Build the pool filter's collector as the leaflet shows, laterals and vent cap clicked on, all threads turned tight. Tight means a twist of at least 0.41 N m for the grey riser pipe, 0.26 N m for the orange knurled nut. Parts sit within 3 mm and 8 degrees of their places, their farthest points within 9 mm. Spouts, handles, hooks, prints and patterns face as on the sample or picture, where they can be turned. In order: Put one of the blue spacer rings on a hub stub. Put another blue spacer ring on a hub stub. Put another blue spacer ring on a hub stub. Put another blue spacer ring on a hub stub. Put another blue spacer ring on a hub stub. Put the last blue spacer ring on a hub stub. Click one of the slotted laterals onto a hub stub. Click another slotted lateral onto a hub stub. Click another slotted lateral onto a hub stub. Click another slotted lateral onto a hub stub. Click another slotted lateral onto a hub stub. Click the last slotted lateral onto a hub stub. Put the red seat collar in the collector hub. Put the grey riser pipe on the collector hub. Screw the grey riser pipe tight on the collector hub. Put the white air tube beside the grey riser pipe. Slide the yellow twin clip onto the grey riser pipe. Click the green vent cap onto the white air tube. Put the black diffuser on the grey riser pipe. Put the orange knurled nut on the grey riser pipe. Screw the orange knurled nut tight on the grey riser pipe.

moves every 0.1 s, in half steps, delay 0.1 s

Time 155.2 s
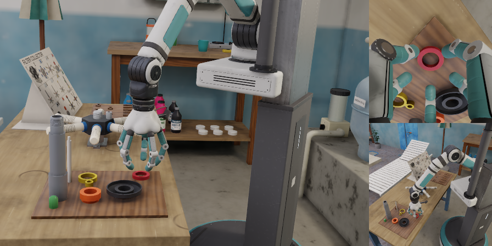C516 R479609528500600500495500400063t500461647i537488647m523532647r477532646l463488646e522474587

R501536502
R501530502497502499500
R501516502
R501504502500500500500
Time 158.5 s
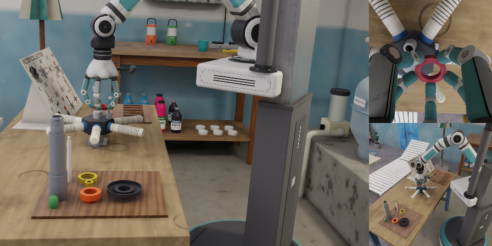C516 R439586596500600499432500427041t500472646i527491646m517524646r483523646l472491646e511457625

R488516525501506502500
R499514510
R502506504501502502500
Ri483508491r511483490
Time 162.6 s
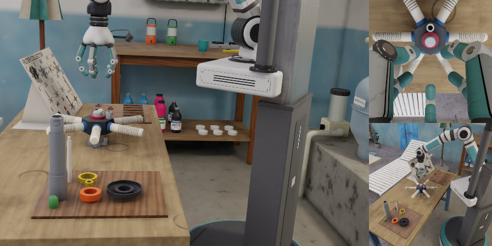C516 R436561602500600499428499431059t500463647i536488647m522530647r478531647l464488646e520449631

B499501500
B497505500
R502498499 B493510500
B488515500
B484520500
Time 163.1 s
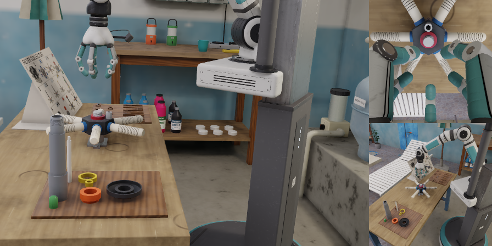C516 R436561600500600499428499431059t500463647i536488647m522530647r478531647l464488646e521449629

B481525500
B479529500
B476533500
B474536500
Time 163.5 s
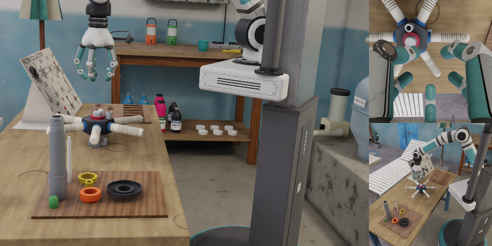C516 R438561587500600499428499431059t500463647i536488647m522530647r478531647l464488646e523449616

B472538500
B470540500
B469541500
B469542500
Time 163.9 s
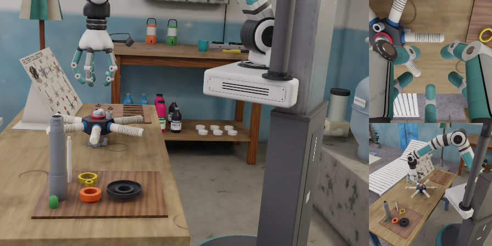C516 R440561567500600499428499431059t500463647i536488647m522530647r478531647l464488646e525449596

B469542500
B469542500
B470541499
B470538501
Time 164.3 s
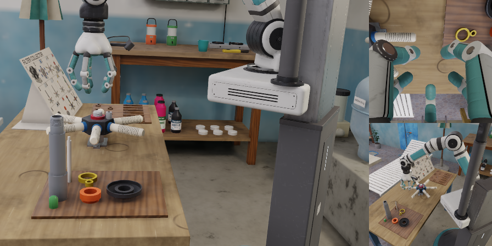C516 R443561545500600499428499431059t500463647i536488647m522530647r478531647l464488646e529449574

B473536501
B477533500
B480528499
B482523500
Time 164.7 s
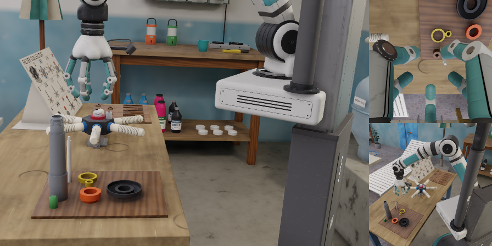C516 R446562524500600500428500431059t500463647i536488647m522530647r478531647l464488646e531449554

B485519500
B489515500
B493510500
B496505500
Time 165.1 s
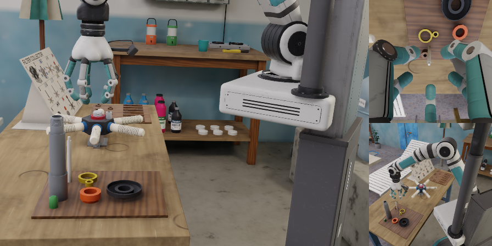C516 R448561514499600499428499431059t500463647i536488647m522530647r478531647l464488646e533449543

R502498504
hold
hold
hold
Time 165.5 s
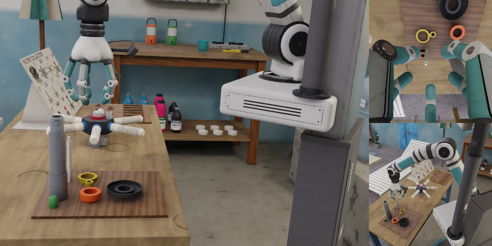C516 R448561513499600499428499431059t500463647i536488647m522530647r478531647l464488646e533449541

hold
hold
hold
R494498489500486500500
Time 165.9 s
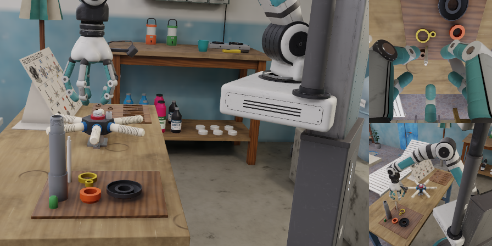C516 R448561512500600499428499431059t500463647i536488647m522530647r478531647l464488646e533449541

R484500475500468500500
R474500457500452500500
R467500447500438500500
R462500443501430502500
